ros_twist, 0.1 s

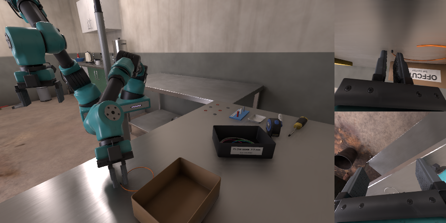R 551 -328 203, 0 0 -100, 20 98 0, 94. L 873 -165 22, 60 -5 -80, 9 100 0, 16. Camera 1243 -209 363, -82 44 -37, 49 87 -4

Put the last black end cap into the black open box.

right_twist: {linear: {x: 0.000, y: 0.000, z: 0.000}, angular: {x: 0.00, y: 0.00, z: 0.00}}
right_gripper: {position: 0.094}
left_twist: {linear: {x: 0.000, y: 0.000, z: -0.010}, angular: {x: 0.00, y: 0.00, z: 0.00}}
left_gripper: {position: 0.016}
